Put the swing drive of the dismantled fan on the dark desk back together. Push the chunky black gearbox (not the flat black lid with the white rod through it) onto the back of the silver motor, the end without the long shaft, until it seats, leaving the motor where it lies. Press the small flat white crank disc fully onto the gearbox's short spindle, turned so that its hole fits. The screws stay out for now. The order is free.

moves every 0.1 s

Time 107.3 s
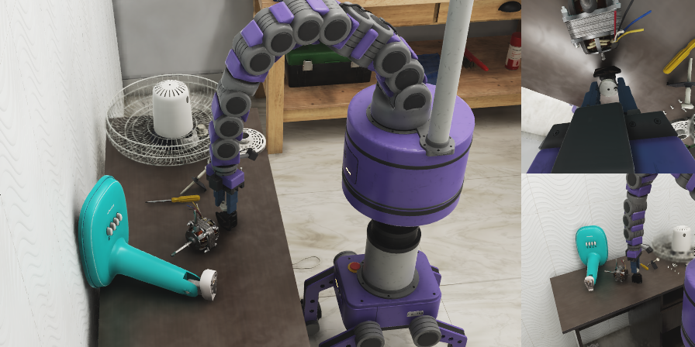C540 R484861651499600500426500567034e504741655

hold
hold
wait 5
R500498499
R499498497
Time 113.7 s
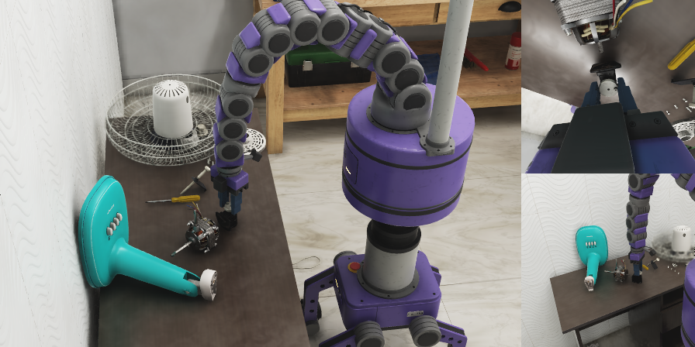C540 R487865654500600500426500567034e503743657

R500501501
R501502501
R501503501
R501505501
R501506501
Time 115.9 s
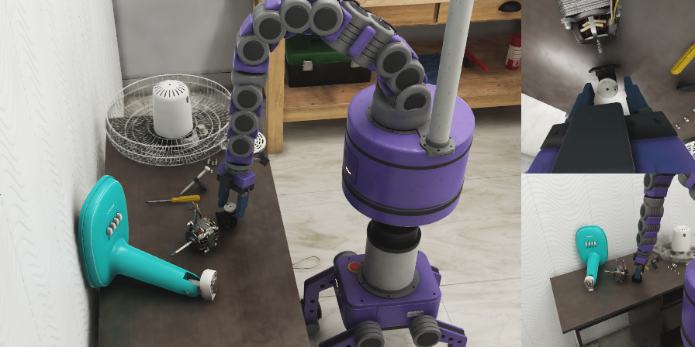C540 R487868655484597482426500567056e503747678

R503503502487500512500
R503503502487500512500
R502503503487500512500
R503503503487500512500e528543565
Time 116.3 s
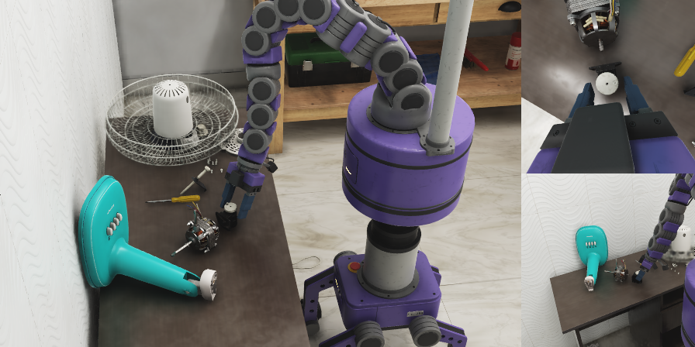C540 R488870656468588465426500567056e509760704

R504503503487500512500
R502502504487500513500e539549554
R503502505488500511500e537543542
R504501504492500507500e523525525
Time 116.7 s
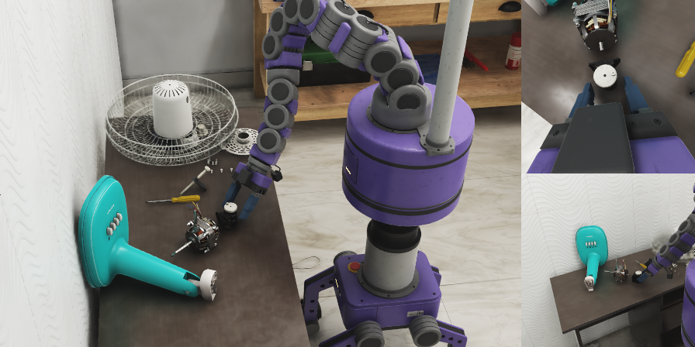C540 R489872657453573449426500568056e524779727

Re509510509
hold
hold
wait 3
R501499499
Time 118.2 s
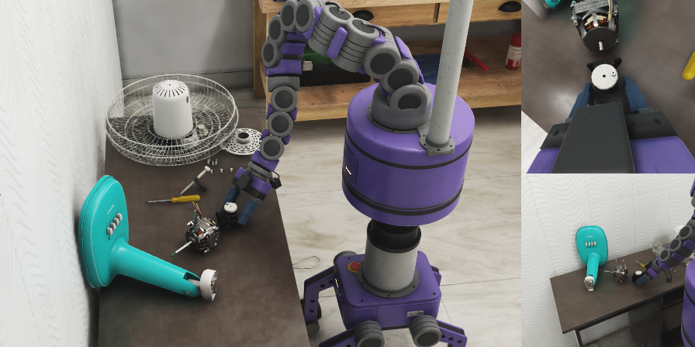C540 R488875655452570447426500567056e522783724

R498502496
hold
R501498499
R501498500500500500460
R501498500500500500460
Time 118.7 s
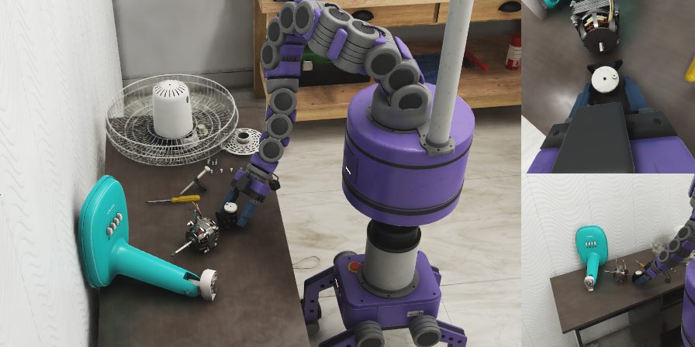C540 R487876654452570447426500568056e521783723

R501498500500500500460
hold
hold
hold
R501499500500500500460
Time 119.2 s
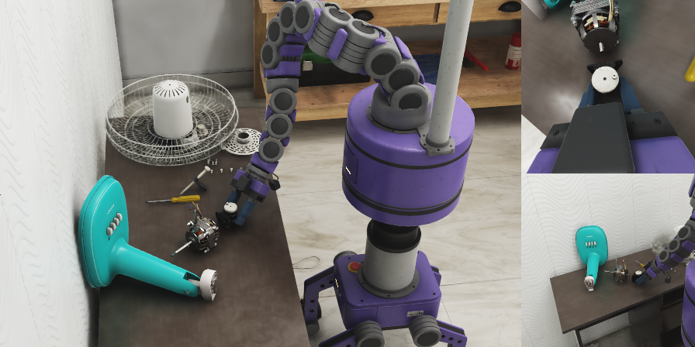C540 R487876654452570447426500568037e521783723

R501499500500500500460
hold
hold
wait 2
R498495496e494496494
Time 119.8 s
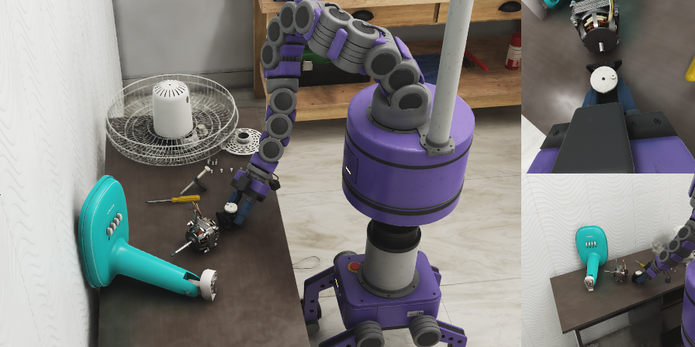C540 R487876654452570447426500568032e521783723

R496493493499500501500e490494491
R495495492e488494488
R496498493e489496487
R497499495e494498491
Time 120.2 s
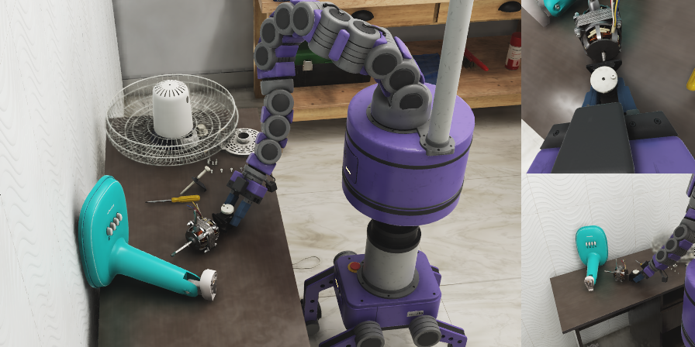C540 R485874651452569447426501567032e516780718

hold
hold
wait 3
R501498501
hold
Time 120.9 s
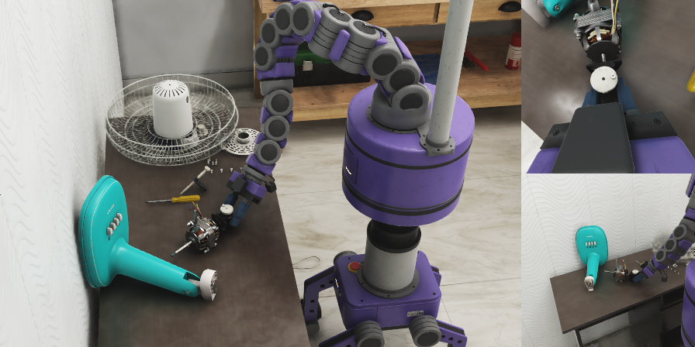C540 R484874651452569447426500568032e516780717

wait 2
R500498499
R498498498e495498494
R498498497e490496490
R498498496e490495489
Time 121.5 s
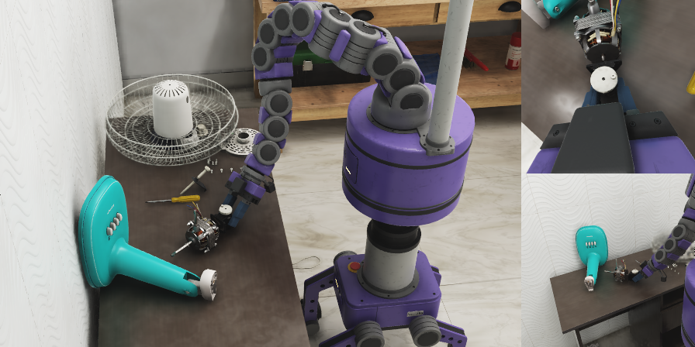C540 R484874650452569447426501568032e514779715

R497498496e493496491
R497498496
R497499496
R497499496
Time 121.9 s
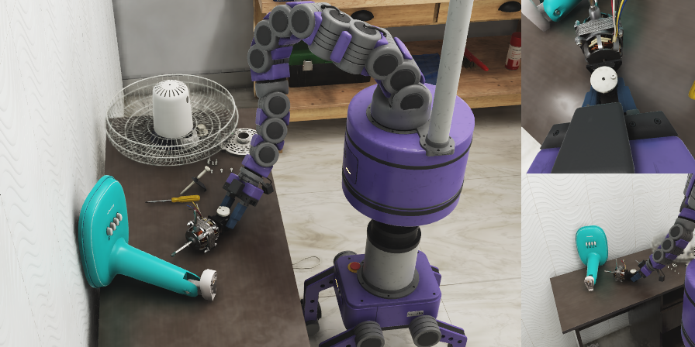C540 R482874649452569447426500567032e512778712

R497499496
R497498496
R497498497
R498498498
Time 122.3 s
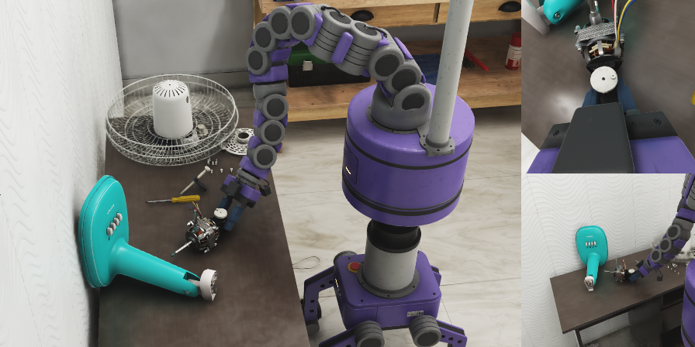C540 R480874647452569447426500568032e511778709

R500499498
R500499498
R501498501
hold
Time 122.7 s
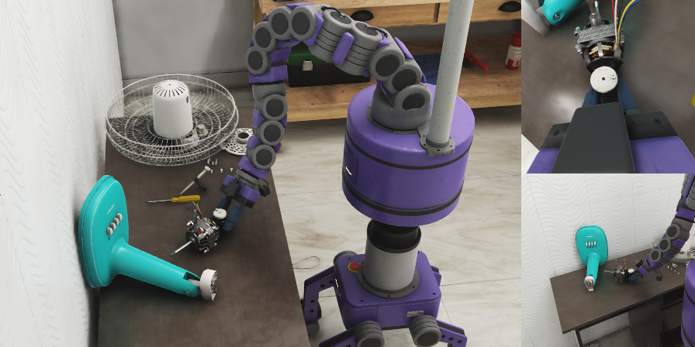C540 R480874646452570447426500568032e511778709

hold
R501499500
hold
hold
R501498499
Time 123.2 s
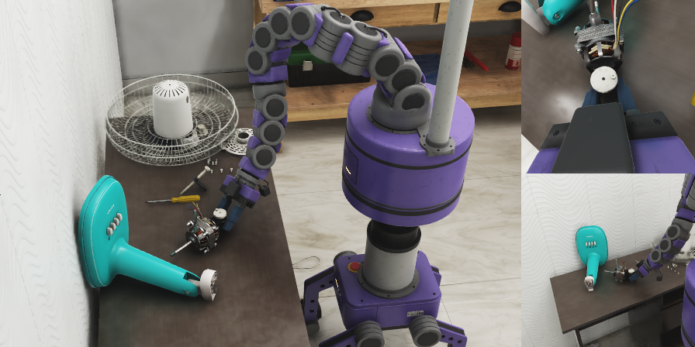C540 R480874646452569447426500568032e511778709

R500498498
R499499498
R498499497
hold
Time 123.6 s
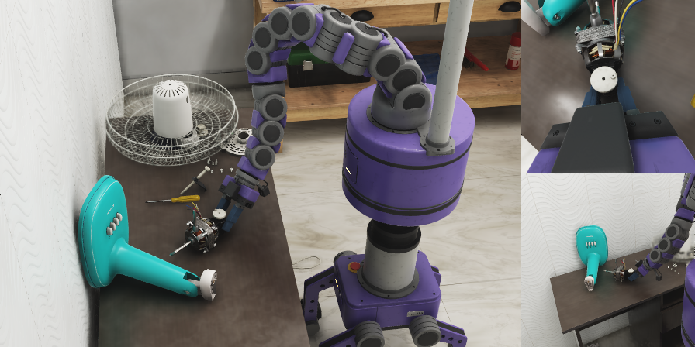C540 R479874646452570447426500567032e510777708

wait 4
R501500499
R501500499500500500524
hold
hold
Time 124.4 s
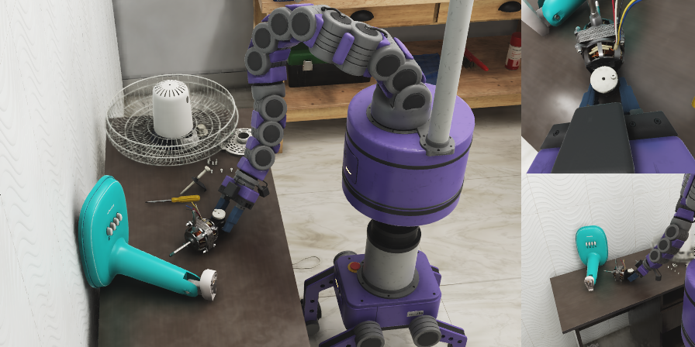C540 R479874646452570447426500568044e510778708

hold
hold
hold
R501497501499500500514
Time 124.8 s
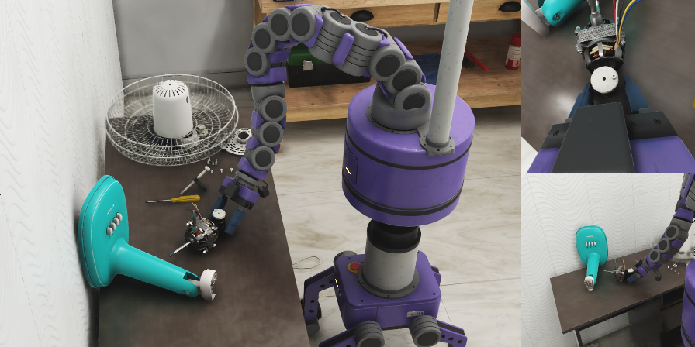C540 R479874645452570447426501567056e510778707

R505491505
R509484509
R511476511
R510469512
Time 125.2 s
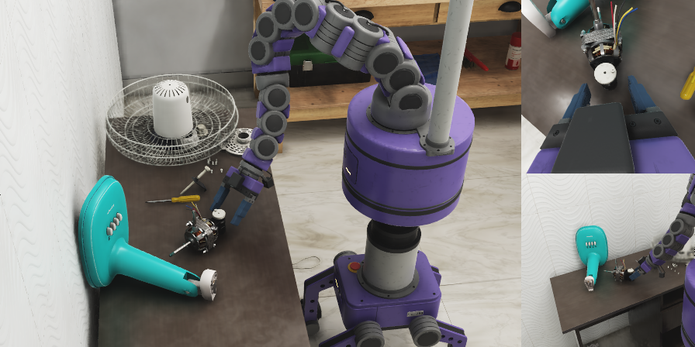C540 R483867649452570447426501568070e513774714

R509464509
R507464508500499501500
R505468504
R503474502
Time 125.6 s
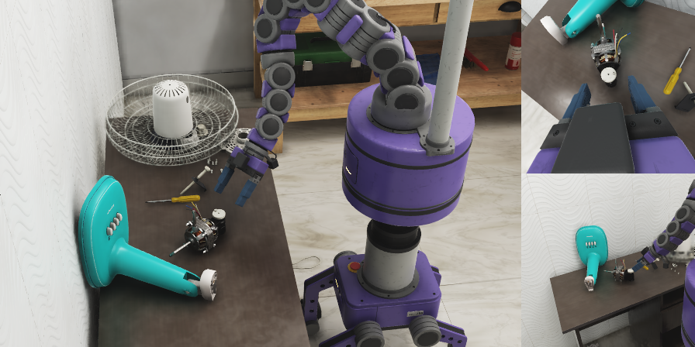C540 R485853652452569446426501567070e516760719

R501485501500500500500
hold
hold
hold
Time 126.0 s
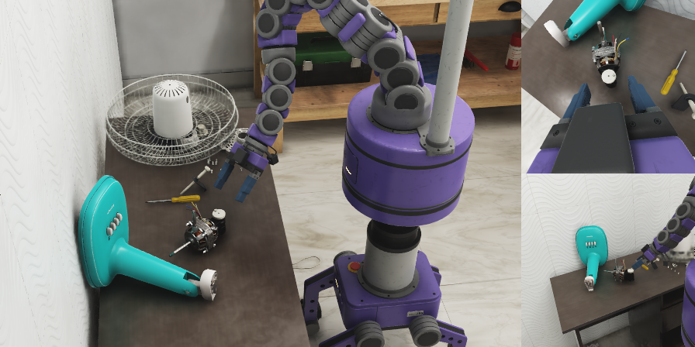C540 R485851652452569447426501567070e517757719

hold
hold
hold
hold
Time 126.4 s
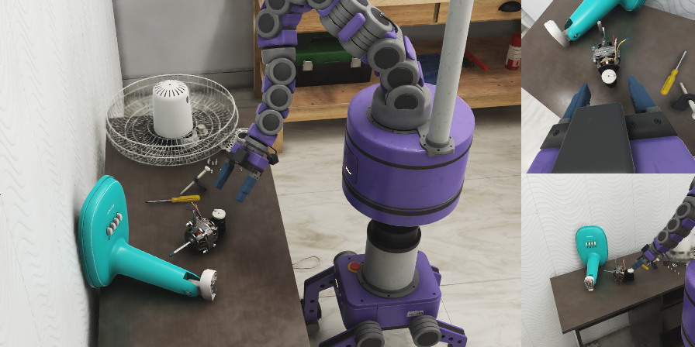C540 R485851652452569446426501567070e517757719

hold
hold
hold
hold
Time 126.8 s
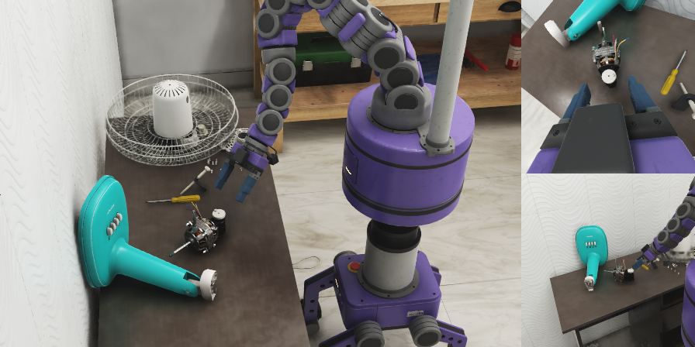C540 R485851652452569446426501567070e517757719

done
